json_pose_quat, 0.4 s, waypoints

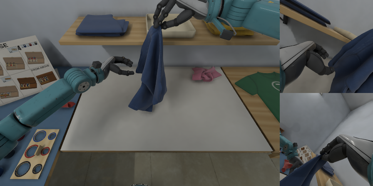R 550 -55 442, 14 76 -64, 11 63 77, 0, tips 14 37 125, 26 47 125, 3 50 126. L 580 41 245, 15 -92 -36, -99 -15 -3, 44, tips 15 -18 124, 21 -76 125, 4 -76 125. Base. Head 0 50. Camera 130 0 605, 65 0 -76, 0 -100 0
{"right": {"position": [0.550, -0.055, 0.442], "rotation": [0.039, 0.077, 0.902, 0.423], "gripper": 0.000, "thumb": [0.014, 0.037, 0.125], "index": [0.026, 0.047, 0.125], "middle": [0.003, 0.050, 0.126]}, "left": {"position": [0.580, 0.041, 0.245], "rotation": [0.358, 0.620, -0.544, 0.439], "gripper": 0.044, "thumb": [0.015, -0.018, 0.124], "index": [0.021, -0.076, 0.125], "middle": [0.004, -0.076, 0.125]}, "base": [0.000, 0.000, 0.000], "head": [-0.001, 0.867]}

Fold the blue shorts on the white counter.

{"right": {"position": [0.549, -0.055, 0.442], "rotation": [0.039, 0.078, 0.902, 0.424], "thumb": [0.017, 0.059, 0.116], "index": [0.019, 0.035, 0.119], "middle": [0.005, 0.043, 0.122]}, "left": {"position": [0.586, 0.012, 0.233], "rotation": [0.358, 0.620, -0.543, 0.439], "thumb": [0.015, -0.017, 0.124], "middle": [0.004, -0.077, 0.125]}, "head": [-0.001, 0.864]}
